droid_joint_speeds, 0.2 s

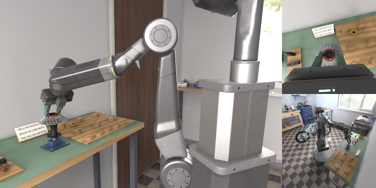R joints -61 15 89 -28 48 50, 429 387 147, 54 25 -80, 42 -91 0, 41. Torso joints 254. Base. Camera -481 353 381, 91 -37 -19, -37 -93 0

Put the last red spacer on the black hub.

[0.05, 0.06, -0.22, 0.37, 0.27, -0.34, 0.71, 0.000, 0.000, 0.000, 0.00]
